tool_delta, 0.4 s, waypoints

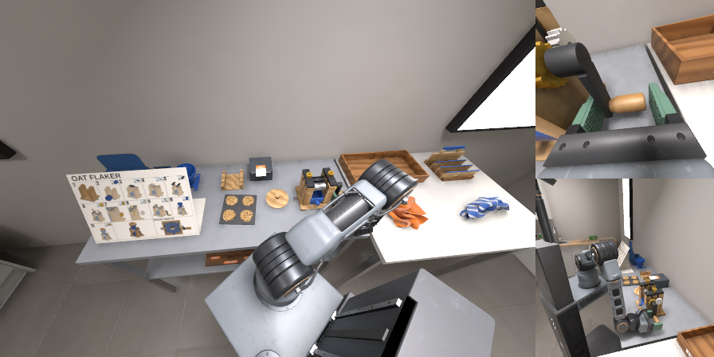R 351 698 506, -10 18 98, 100 0 10, 68. Base. Head -44 49. Camera 742, 0 76 65, 100 0 0

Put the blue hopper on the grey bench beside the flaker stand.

R499499465 B500500500
